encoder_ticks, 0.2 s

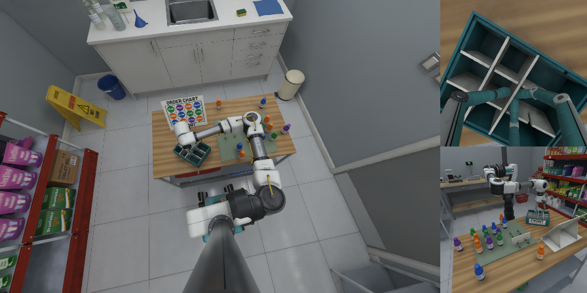R joints 83 15 -94 111 80 -88 -128, 470 90 868, 0 0 -100, -71 -70 0, 6, tips 0 -12 200, 5 5 199, -6 5 198. Torso joints 354. Base. Camera 63 -18 1854, 36 -9 -93, -24 -97 0
2996,2219,979,3307,2953,1051,589,6,0,-12,200,5,5,199,-6,5,198,354,0,0,2048

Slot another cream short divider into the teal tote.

3018,2224,1002,3318,2982,1032,591,30,0,-20,200,21,11,200,-20,11,200,354,0,0,2048
